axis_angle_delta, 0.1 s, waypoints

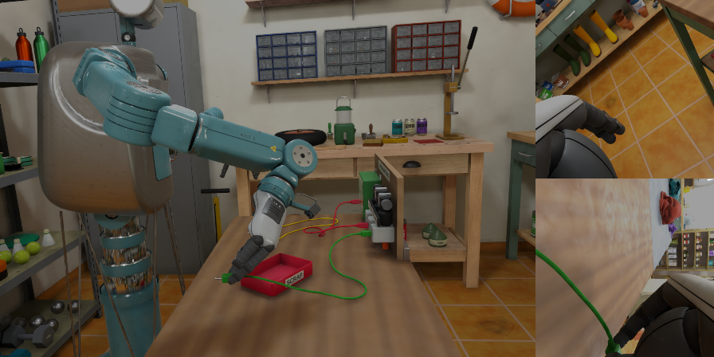R 352 -562 85, -64 0 -77, 0 -100 0, 1, tips 15 35 124, 16 58 125, 7 44 65. L 341 285 86, -11 0 -99, -99 0 11, 96, tips 15 12 123, 21 -106 124, 4 -106 125. Base. Camera 394 -1218 371, 3 98 -20, 100 -4 -6

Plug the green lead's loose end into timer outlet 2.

right position: 0.0 0.0 3.4; rotation: 0.24 -0.42 -0.88 0.6; gripper: 0.0; thumb: 0.1 0.9 -0.2; index: 0.1 -0.8 -0.3; middle: 0.0 0.1 -0.2
left position: -0.1 0.0 0.1; rotation: 0.31 -0.95 -0.02 0.8
base: 0.0 0.0 0.0
